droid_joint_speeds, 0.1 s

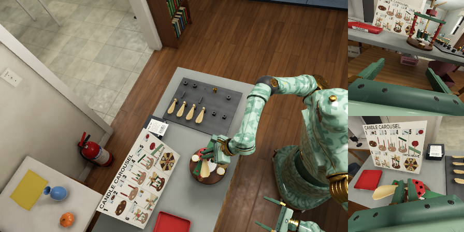R joints 141 -7 -102 64 -128 91 48, 666 76 261, 78 -4 -63, -4 -100 2, 10. L joints -52 62 35 144 -49 -7 -69, 432 289 17, 87 -47 -17, -47 -88 4, 110. Torso joints 179. Base. Camera 598 398 1263, 18 -46 -87, -98 1 -20

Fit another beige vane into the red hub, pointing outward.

[0.00, 0.00, -0.05, 0.08, -0.02, 0.02, 0.02, 1.00, -0.01, 0.01, 0.00, 0.01, 0.01, -0.01, 0.00, 0.00, 0.000, 0.000, 0.000, 0.00]
